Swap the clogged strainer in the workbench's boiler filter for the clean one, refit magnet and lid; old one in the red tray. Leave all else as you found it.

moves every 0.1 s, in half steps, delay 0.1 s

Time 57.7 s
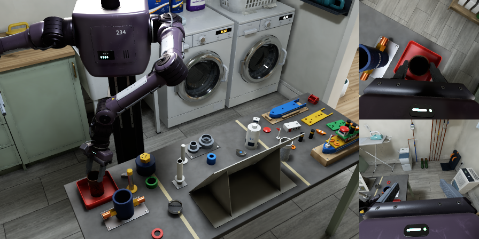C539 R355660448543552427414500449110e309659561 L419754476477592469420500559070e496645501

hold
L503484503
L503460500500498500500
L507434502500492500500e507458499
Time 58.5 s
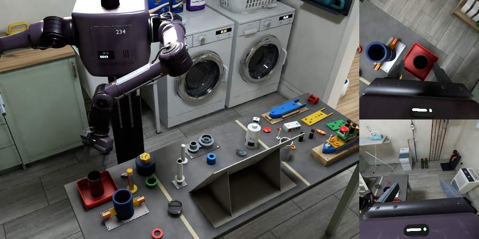C539 R355660448543552427414500449110e309659562 L423737476481592466413500549076e501635501

L611494527500472500500
L610500528500474500500
L608500526500474500500
L608500527502474499500e572490533
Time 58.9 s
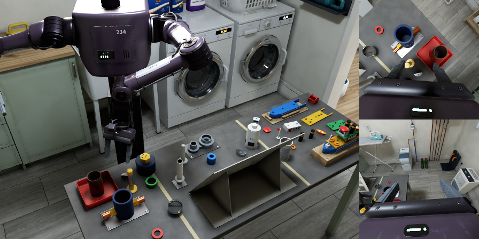C539 R355660448543552427414500449110e309659562 L449735482489592462404500527076e523632507

L607500528502474499500e573488540
L608500529500474500500e578492549
L608500529500474500500e580498558
L610500528499474498500e590518576
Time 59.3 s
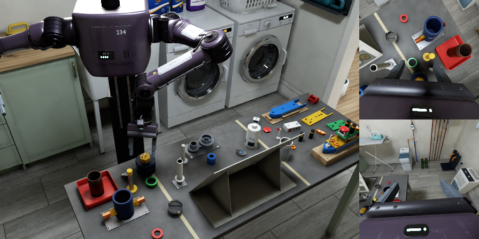C539 R355660448543552427414500449110e309659562 L470735487496592462400499510076e536630515

L610500528499474498500e593538589
L610500528500474500500e589538606
L610500528502476499500e575534617
L610498528500474500500e563524625
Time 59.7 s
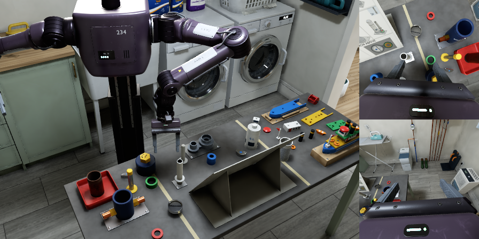C539 R355660448543552427414500449110e309659562 L496735494504592461401500488076e560638542

L608500529500474500500e546518626
L607500528499474498500e533522624
L610500528499474498500
L611500530500474500500
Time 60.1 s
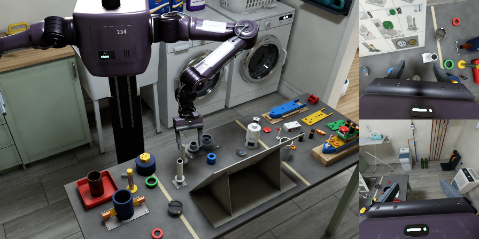C539 R355660448543552427414500449110e309659562 L520735500512592463405500468076e568642571

L608500529500474500500
L608500529500474500500
L607498528500474500500
L607498528500474497500
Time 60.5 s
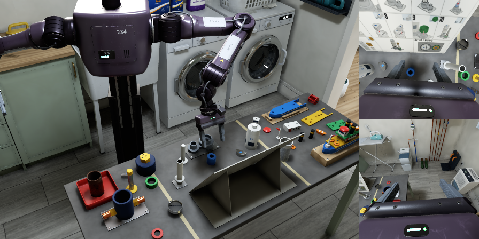C539 R355660448543552427414500449110e309659561 L541735505518592466412499453076e567644588

L605500529500474497500e486510551
L607500531500474500500e485512547
L607498531500474500500e487508534
L607498531500474500500
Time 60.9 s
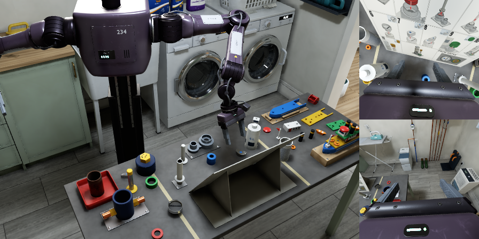C539 R355660448543552427414500449110e309659561 L568735512525592471425500434076e563646603

L605498529499474498500
L605500529499474498500
L605498529500474500500e500506500
L604500530500474500500
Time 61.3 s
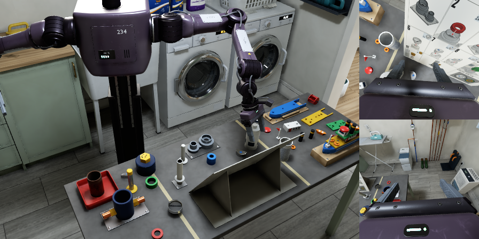C539 R355660448543552427414500449110e309659561 L591735518531592476439500421076e562646605

L604506530500474500500
L601514530502474499500
L596524527500474497500
L579528523499478498500e512500464
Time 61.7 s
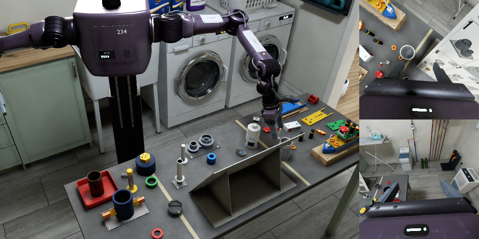C539 R355660448543552427414500449110e309659561 L611737524534592482454500411076e564645602

L555524516499484498500e508504469
L530514511500490500500
L511504507
hold
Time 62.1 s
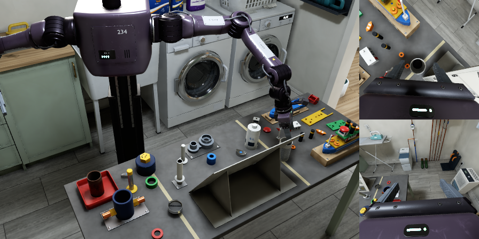C539 R356660448543552427414499449110e309659562 L625742527536592486466500406076e566645595

hold
hold
hold
hold
L496500501
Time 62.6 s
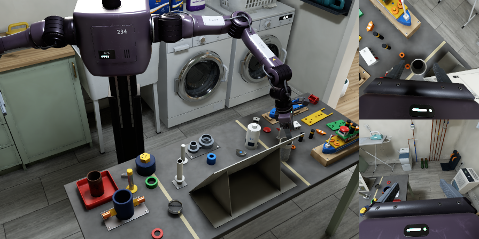C539 R356660448543552427414500449110e309659562 L625742528536592487466500406076e566645595

L494500500
hold
hold
L491514505
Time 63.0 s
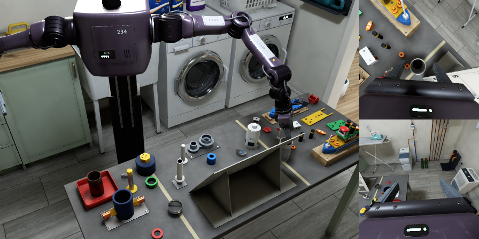C539 R356660448543552427414500449110e309659562 L624742527536592487466500406076e566645595

L485530507499502498500
L488538505
L493542504
L494538502
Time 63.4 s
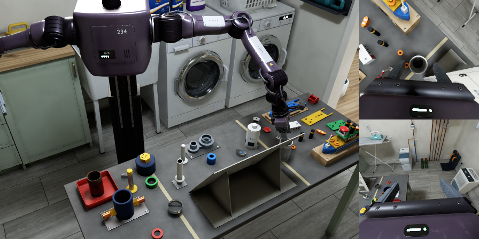C539 R356660448543552427414500449110e309659562 L622751528537592486465500406076e566645592

L497526503
L498512501
L500502503
hold
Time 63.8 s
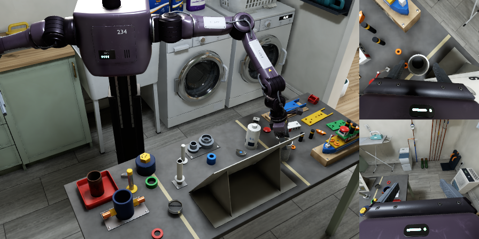C539 R356660448543552427414500449110e309659562 L622755528537592486465500406076e567644590

hold
L498498501
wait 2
L500498500
hold
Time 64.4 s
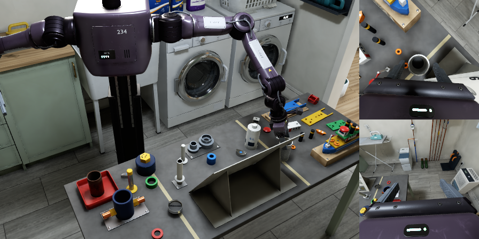C539 R356660448543552427414500449110e309659562 L622755528537592486465500406076e567644590

L498498501
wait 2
L498498501500500500460
L498498501500500500460
L498498501500500500460
hold
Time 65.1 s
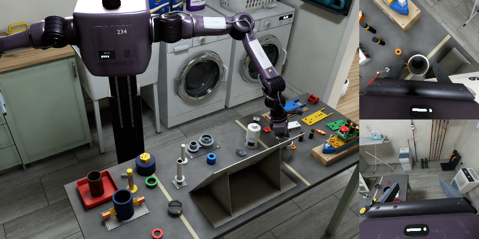C539 R356660448543552427414500449110e309659562 L622755528537592486465500406069e567644589

L498498501500500500460
L498498501500500500490
L498484501500502500490
L498460501500504500490
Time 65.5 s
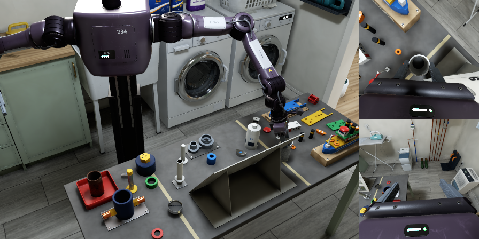C539 R356660448543552427414500449110e309659562 L622755528536592486465500406054e567644590

L498434501500508500500e492494538
L497410503500514500500
L497396503500518500500
L497392500500520500500
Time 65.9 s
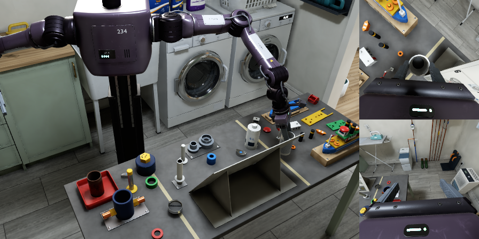C539 R356660448543552427414500449110e309659562 L622742528536592484459500409054e565643598

L484398493500524500500
L462406482500526500500
L437430472500526500500e493502516
L415462461500524500500e496506508
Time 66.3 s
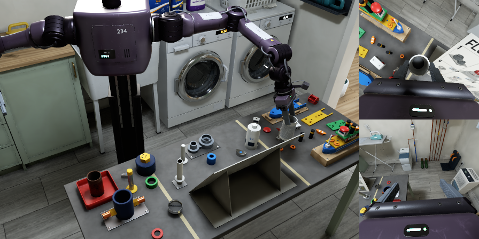C539 R356660448543552427414500449110e309659562 L617717525532592477442500419054e562643607

L402484455500524500500e500506500
L398494453500522500500e504502492
L397500456500522500500e505502488
L399500457498522501500
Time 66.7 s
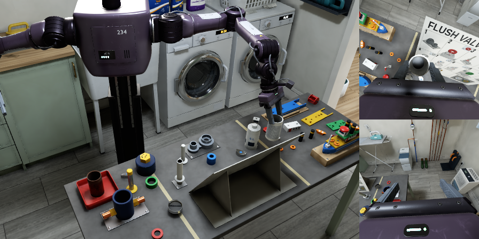C539 R355660448543552427414500449110e309659561 L595714515528592472428501430054e562644606

L400500456498520501500
L399500457501520502500
L399498457501522502500
L400498456500522500500
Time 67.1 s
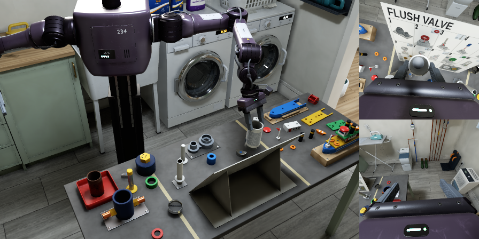C539 R355660448543552427414500449110e309659562 L573714505523592468418500443054e565642599

L400500456500522500500
L399498457498522501500
L400498459498520501500
L400498459500520500500
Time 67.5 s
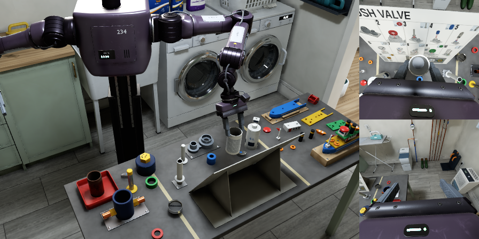C539 R355660448543552427414500449110e309659562 L554714496518592465411500455054e567641589

L402500457500522500500
L400500456500522500500
Re499498498 L399498457500520500500e492492400
L400498459500520500500e482490398
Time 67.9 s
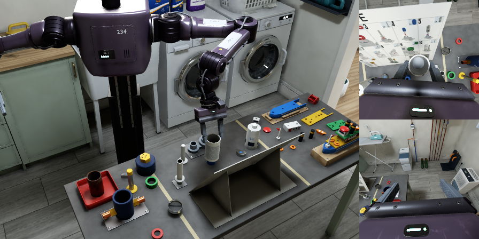C539 R355660448543552427414500449110e309659562 L532715486512592463405500470054e568641570

L402496457498522501500e477490401
L400498459500522503500e469490401
L400498459500522500500
L401498460500522500500
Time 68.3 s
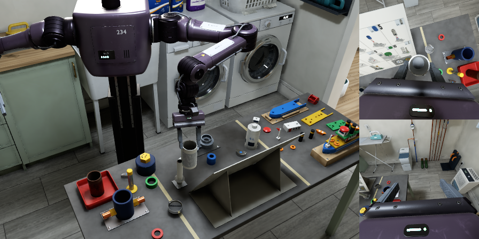C539 R355660448543552427414500449110e309659562 L510714476506592461401500486054e563639548

L401498460498520501500
L400498459498520501500
L400498459500522500500
L403498459500522500500
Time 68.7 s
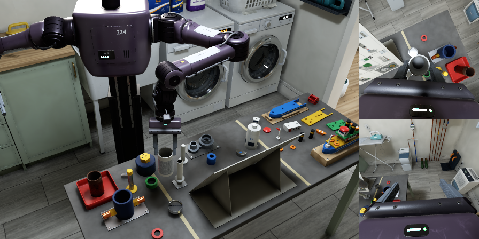C539 R355660448543552427414500449110e309659562 L487715467499592461400500502054e552638528

L403500459498522501500e429496434
L404504460498520501500
L408516462498520501500
L418538467498522501500
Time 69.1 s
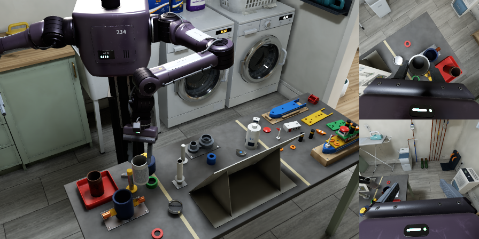C539 R355660448543552427414500449110e309659562 L465715457493592462402500518054e536638514

L437546475498520501500
L460540484498514501500
L481526493
L496510501500502500500
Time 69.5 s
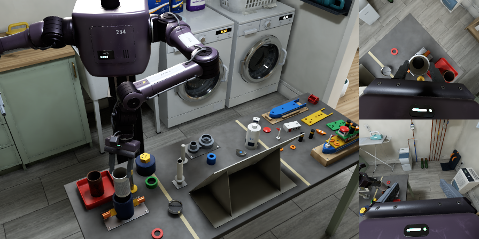C539 R355660447543552427414500449110e309659562 L450725450488592463405500532054e524643507

hold
L503498503
hold
hold
hold
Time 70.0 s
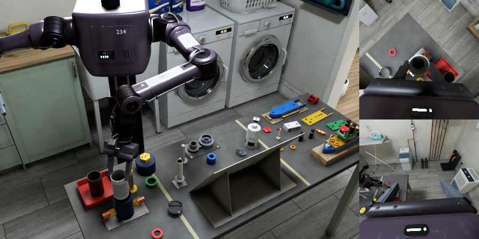C539 R355660448543552427414500449110e309659562 L449726450488592463405500533054e523644507

L504498505
L505498506
hold
hold
hold
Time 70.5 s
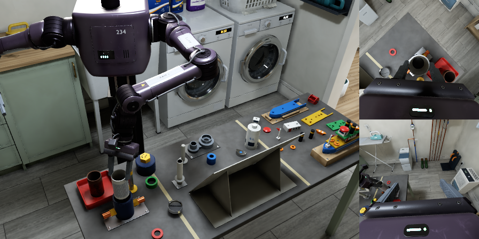C539 R355660448543552427414500449110e309659562 L450726451488592463405500533054e524644507

L503510500
L504520499
L503524500
L501526502
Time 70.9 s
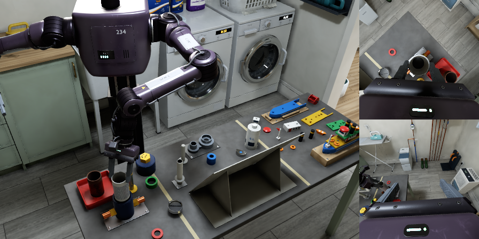C539 R355660448543552427414500449110e309659562 L450729450488592463405500532054e524645507

L503532503
L503536503
L501548502
L501556502
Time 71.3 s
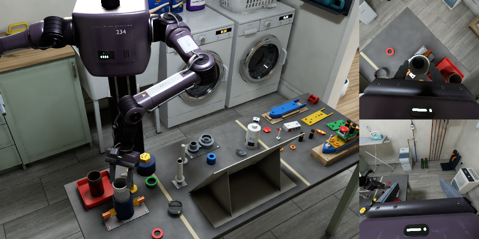C539 R355660448543552427414500449110e309659562 L450738450488592463405500533054e522650507

L503552503
L503542503
L503532503
L501524502
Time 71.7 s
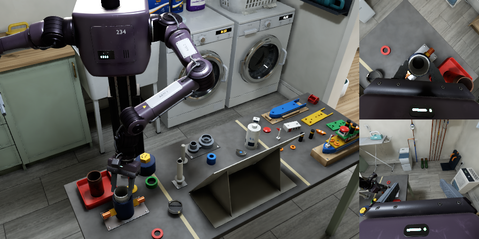C539 R355660448543552427414500449110e309659562 L450748450488592463405500533054e521654507

hold
L503502503
hold
hold
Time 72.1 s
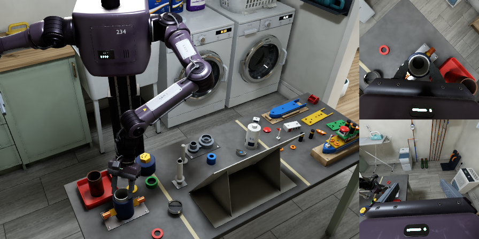C539 R355660448543552427414500449110e309659562 L450750450487592463405500533054e521656508

L501502502500500500514
hold
hold
hold
hold
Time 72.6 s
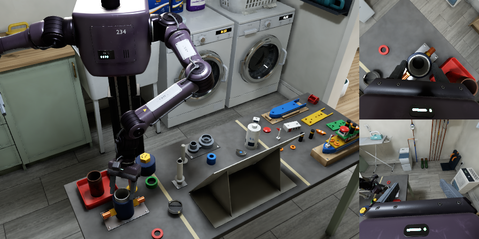C539 R355660447543552427414500449110e309659562 L450750450487592463405500533068e520656508

L503496503
L503484503
L503466503e502478496
L504452515500502500500
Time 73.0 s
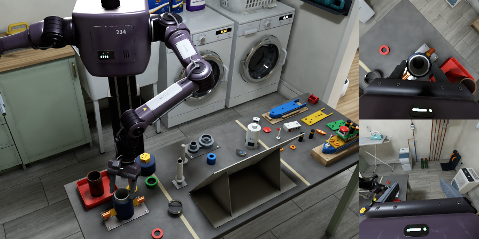C539 R355660448543552427414500449110e309659562 L450747450487592463405500533068e521654507

L507446536
L507454562503504500500
L511474582
L515492592502504499500
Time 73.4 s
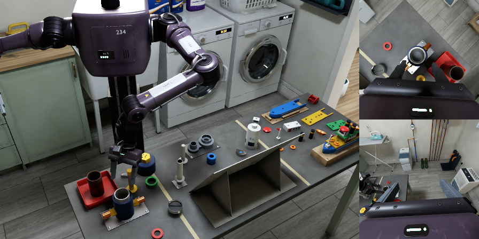C539 R355660448543552427414500449110e309659562 L451738460487592464406500535068e526650509

L513502591502504499500
L510506578502504499500
L508508556
L504506533
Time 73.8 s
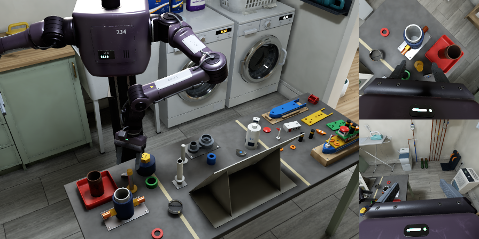C539 R355660448543552427414500449110e309659562 L454739479486593465407500537068e534651513

L503502513
hold
hold
hold
hold
